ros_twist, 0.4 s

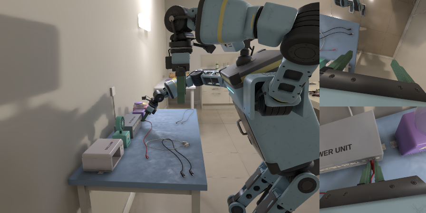R 685 -452 52, 57 0 -82, 0 -100 0, 10. L 369 387 396, 0 0 -100, 0 100 0, 110. Base. Camera 345 1022 519, 14 -96 -24, -99 -13 -4

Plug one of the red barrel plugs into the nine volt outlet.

right_twist: {linear: {x: 0.001, y: 0.000, z: 0.000}, angular: {x: 0.01, y: -0.01, z: 0.00}}
right_gripper: {position: 0.030}
left_twist: {linear: {x: 0.000, y: 0.000, z: 0.000}, angular: {x: 0.00, y: 0.00, z: 0.00}}
left_gripper: {position: 0.110}
cmd_vel: {linear: {x: 0.000, y: 0.000}, angular: {z: 0.000}}
